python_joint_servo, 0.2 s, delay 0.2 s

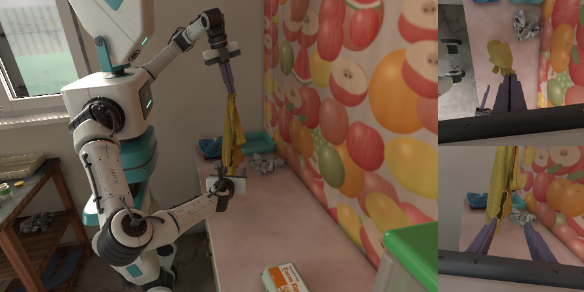R joints 34 59 -68 110 -27 20 -104, 429 -48 197, 32 92 -22, 95 -33 1, 60. L joints 125 27 -91 95 111 -99 -12, 451 103 470, 20 3 -98, 96 17 21, 2. Torso joints 388. Base. Camera 324 -884 701, 6 90 -43, 99 -10 -8
right.servo_j([0.590, 1.026, -1.195, 1.918, -0.472, 0.343, -1.817])
right.gripper.move(0.060)
left.servo_j([2.176, 0.473, -1.596, 1.651, 1.929, -1.724, -0.206])
left.gripper.move(0.002)
torso.move(0.388)
base.move(0.000, 0.000, 0.000)

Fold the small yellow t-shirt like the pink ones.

right.servo_j([0.275, 0.887, -1.061, 2.060, -0.495, -0.001, -1.989])
left.servo_j([2.175, 0.472, -1.597, 1.649, 1.927, -1.724, -0.208])
left.gripper.move(0.000)
